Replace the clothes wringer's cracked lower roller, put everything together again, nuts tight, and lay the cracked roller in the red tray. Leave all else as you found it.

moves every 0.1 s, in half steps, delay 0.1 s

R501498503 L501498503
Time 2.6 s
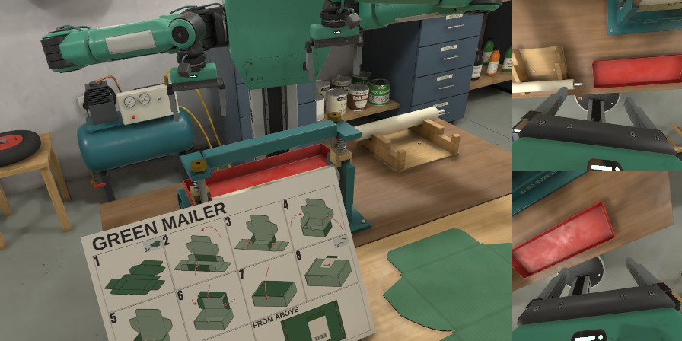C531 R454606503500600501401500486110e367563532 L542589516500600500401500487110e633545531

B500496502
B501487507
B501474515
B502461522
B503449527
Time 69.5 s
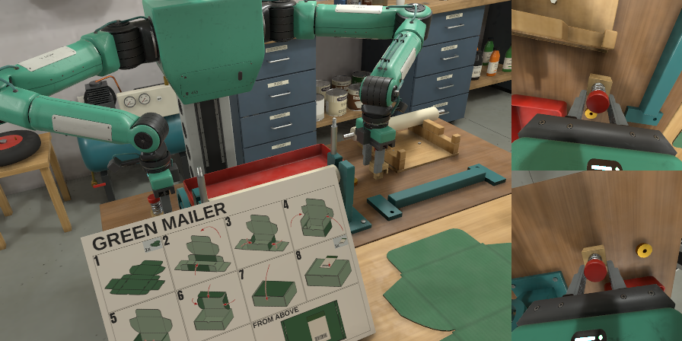C531 R432649460499600500463499593039e343572475 L567649498501600500537500407039e609573578

hold
hold
R497504501501500498515 L500498500500498500515
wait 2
R499498502
R501482503 L499484504
R499458502 L499462502
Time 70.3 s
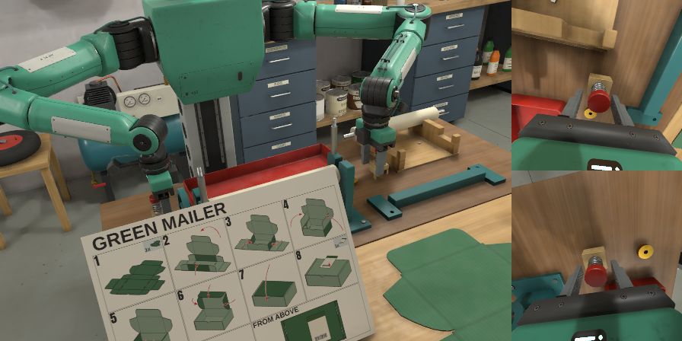C531 R432650460500600501463499593054e343572475 L567649498501600500537500407054e609573578

R499428502 L499436502500502500500
R499404502 L497412501500506500500e503466503
R502392501e499474502 L499404502500528500500e501460503
R509388499e508456497 L500404500499564502500e499464502
R524398494499500502510 L499410502499590502500e499472502
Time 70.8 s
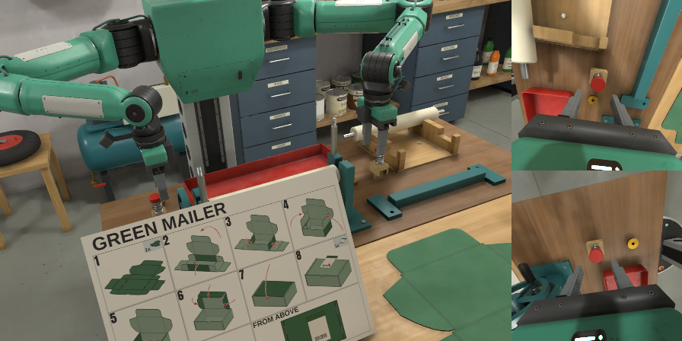C531 R432628460500600501463499593054e342564476 L567629498501600500523500403054e610565580

R548404487 L499410502500600500500e497470497
R572424481 L498414499500602500500e495468491
R590446473 L496418494500600500500
R600466470 L494422489500600500500
R604482470 L491430484500600500500
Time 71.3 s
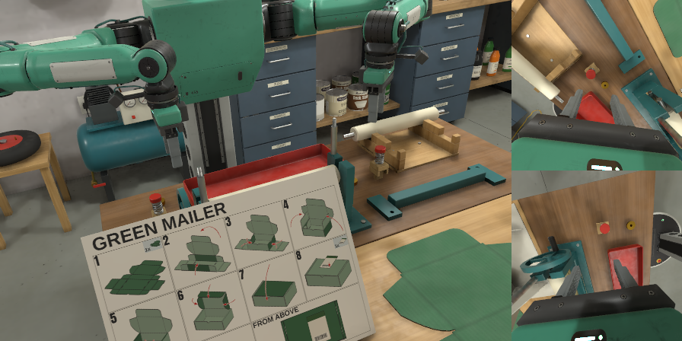C531 R450608454499600500463499593064e361555467 L566606497500600500438500422054e609557579

R605492468 L487436478500600500508
R605498468e608492476 L483442472501600498500e484478457
R605502468e609494480 L480450464501602498500e480480451
R605504468e610502487 L477458459500602500500e478482446
R595516471e600510492 L475466454500600500500e473486442
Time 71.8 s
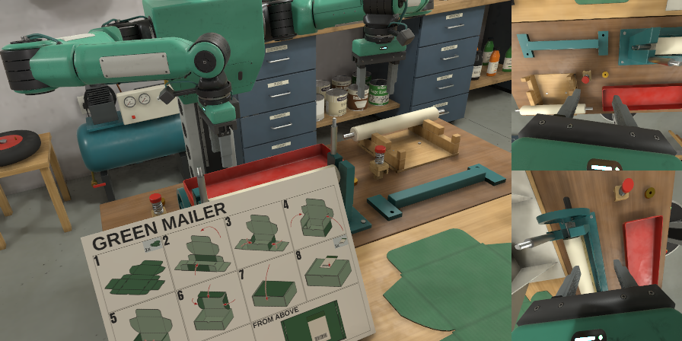C531 R478607445499600501463499593064e390553461 L562591489501600500400501502062e605552569

R578528477 L472470446500600500500e469488436
R552544484 L468478440500600500500
R525560491499500497500 L464486434500600500500
R506570496 L466492439498588499500
R498572499 L470494450498568499500
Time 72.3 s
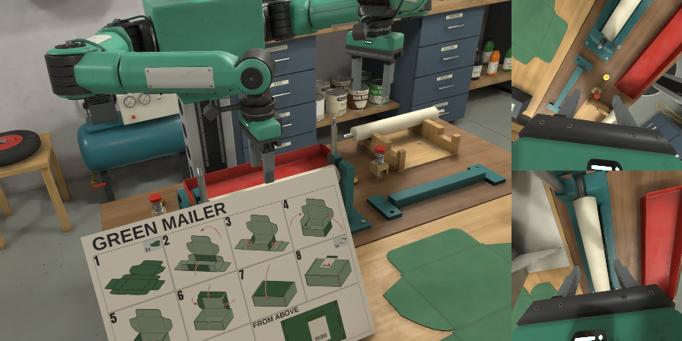C531 R493618441499600501463499593064e403559460 L555586473500600501440500580062e596551552

R497562503 L482496469498542499500e478498468
R497548503 L492498488500518500500e489498485
R497528503 Le496500494
R499510502
hold
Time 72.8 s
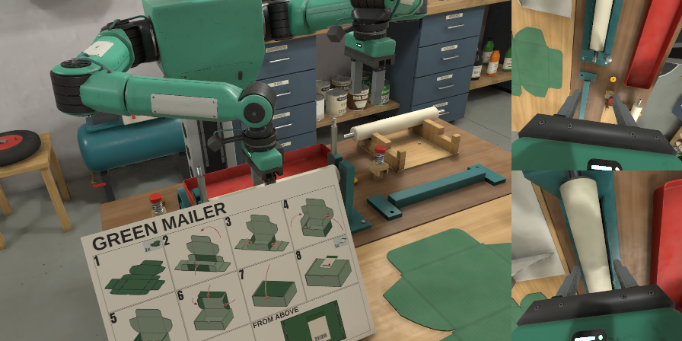C531 R493631441500600500463499593064e403565460 L552585467501600501463500593062e593551548

hold
hold
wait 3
R497498501500500500460
R497498501500500500460
R497498501500500500460
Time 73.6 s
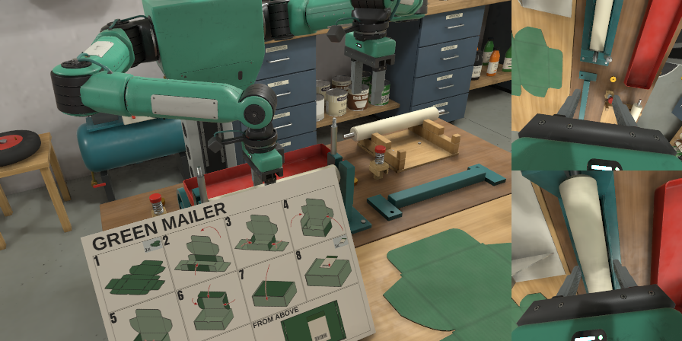C531 R493631441500600500463499593045e403565460 L552585467501600500463500593062e593551548

R499498502500500500490
R499490502500500500490
R499476502500500500490
R499456502
R499432504
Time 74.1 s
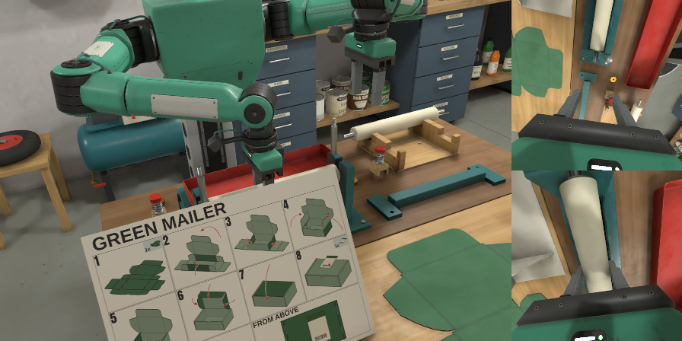C531 R493628441499600501463499593045e403564460 L552586467501600501463500593062e593551548

R499406504
R499394504
R499390502
R499392502
R499396502
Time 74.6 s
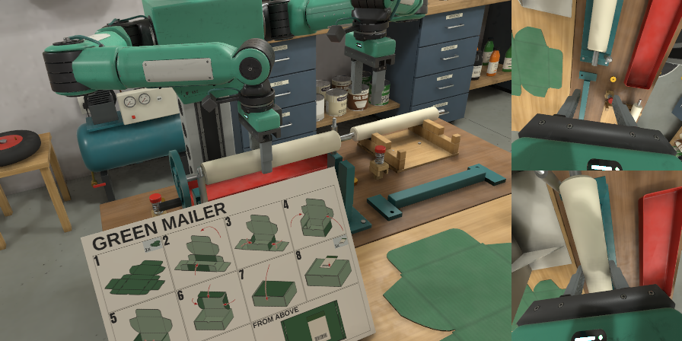C531 R493604441499600501463499593045e402552461 L552585467501600501463500593062e594551548

R497400501
R490412503
R481428505
R457450507
R429466506e437488503
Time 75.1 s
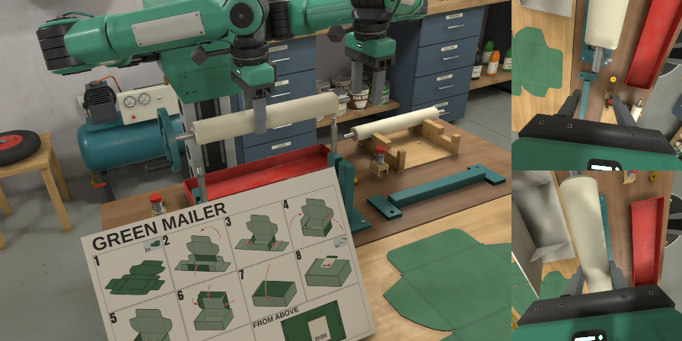C531 R489585441499600500463499593045e399543463 L552586467501600501463500593062e593551548

R408480509e417496504
R399488510e410504505
R399494512e408508509
R401496513e409510514
R401496511e411510519
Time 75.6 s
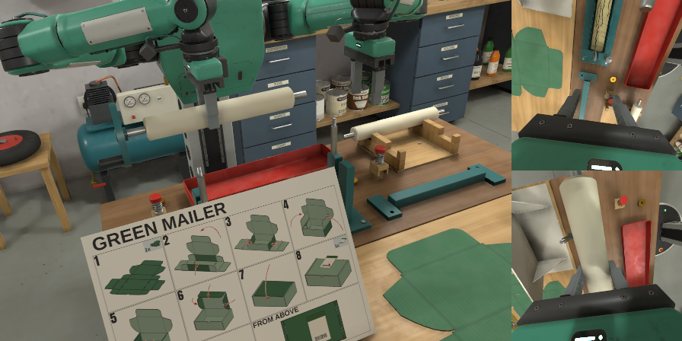C531 R464584443500600500463500593045e375544465 L552585467501600501463500593062e593551548

R401496511e414512522
R401496511e413518526 L488498497
R401496511e417514530 L468498488
R401496511e418514534 L442498477
R401496511e421516538 L423498467
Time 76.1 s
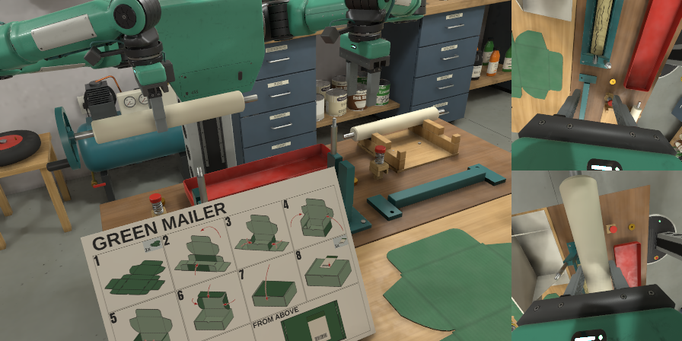C531 R438585445500600500463499593045e351548473 L545585464501600501463500593062e590550544

R401496511e421518542 L410498461
R401496511e424520545 L406498459
R401494513e427522549 L408502460
R402494513e433520551 L410508461
R405494512e433520555 L412518461
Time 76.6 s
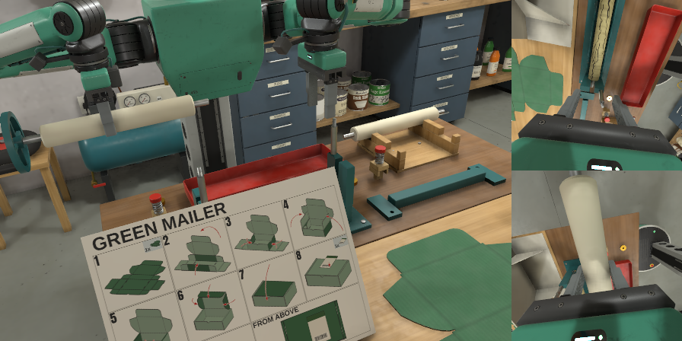C531 R412586447500600501463499593045e330553486 L521586453501600501463500593062e574549528

R408494511e443520553 L416530463497500501500
R421494510e455520545 L425548466
R443494508e467512534 L436566473
R467492507 L452582479
L468592488
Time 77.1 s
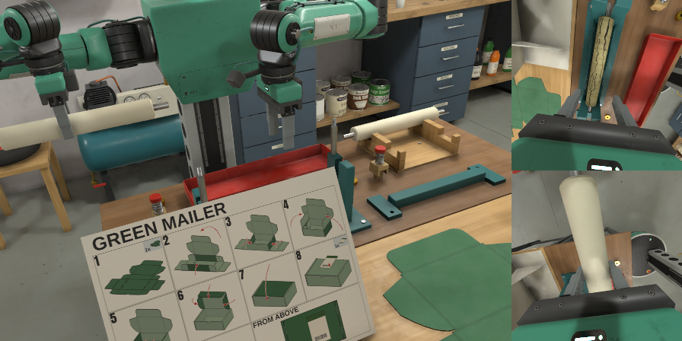C531 R393587449500600501463499593045e319558497 L502601444501600500463500593062e559555517

R500490504 L483596493e484546487
L494600500
L499598502
L500596504
L503584503
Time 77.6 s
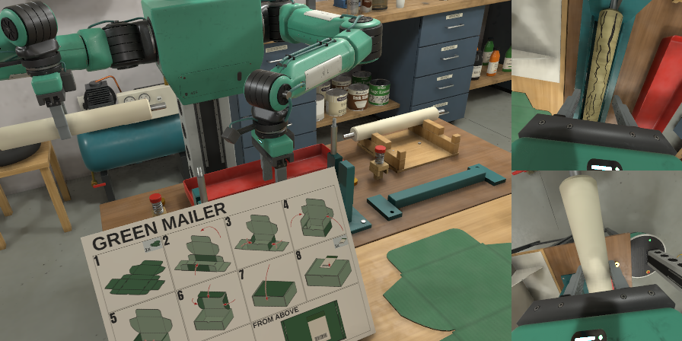C531 R393586449500600501463499593045e319558498 L499628442501600500463500593062e558569516

L503566503
L503548503e493520497
L500534504e493514497
L500522504
hold
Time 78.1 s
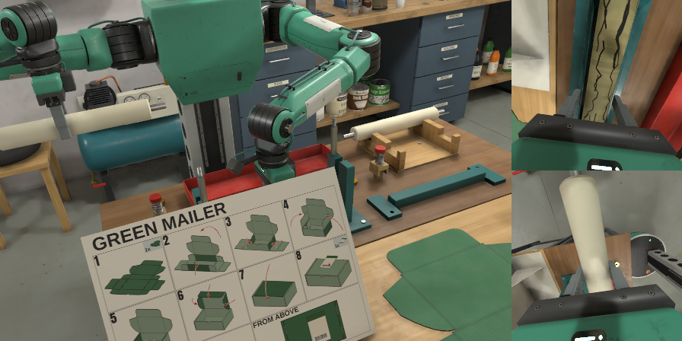C531 R393587449500600501463499593045e319558498 L499641442501600500463500593062e557575516

hold
hold
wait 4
R502488505 L503496503
hold
hold
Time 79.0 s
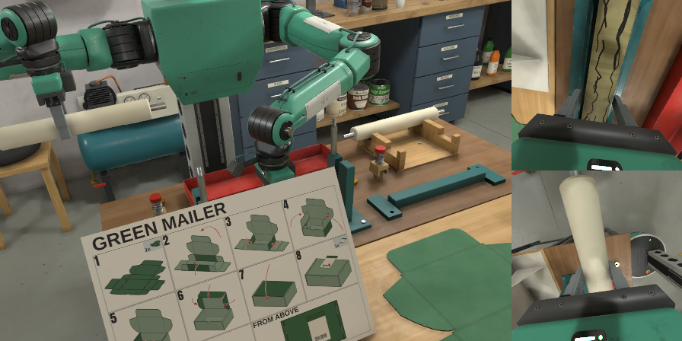C531 R393586449500600501463499593045e319558498 L500641442501600500463500593062e557575516

R503490503
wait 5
L500498504
L500498506498500499460
L502498505498500499460
L503498503500500500460
